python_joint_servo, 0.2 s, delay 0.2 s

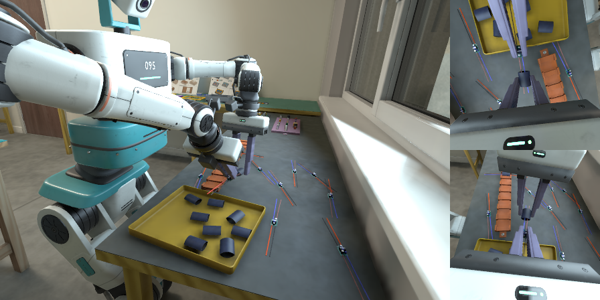R joints 101 49 -117 124 -85 27 -12, 391 -20 89, 12 68 -72, 99 -17 0, 10. L joints 92 29 -95 108 -88 80 -22, 404 58 70, -2 -10 -99, -98 18 0, 30. Torso joints 281. Base. Camera 545 -613 378, -26 90 -34, 96 29 3
right.servo_j([1.767, 0.849, -2.047, 2.165, -1.491, 0.471, -0.213])
right.gripper.move(0.010)
left.servo_j([1.601, 0.503, -1.664, 1.879, -1.532, 1.394, -0.379])
left.gripper.move(0.030)
torso.move(0.281)
base.move(0.000, 0.000, 0.000)

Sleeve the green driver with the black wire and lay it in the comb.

right.servo_j([1.783, 0.800, -2.070, 2.154, -1.525, 0.439, -0.153])
right.gripper.move(0.007)
left.servo_j([1.604, 0.469, -1.658, 1.869, -1.528, 1.396, -0.354])
left.gripper.move(0.027)
torso.move(0.280)
